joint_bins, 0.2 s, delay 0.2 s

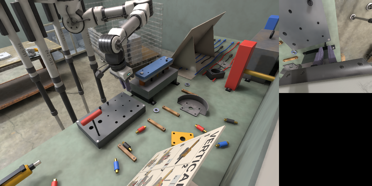R joints -36 97 95 124 91 94 19, 613 -126 920, 6 21 -98, -96 30 1, 16. Torso joints 669. Base. Camera 966 -596 1343, -41 67 -62, 87 48 -5

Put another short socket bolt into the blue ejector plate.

127 125 135 127 135 124 129 37 128 128 128 128
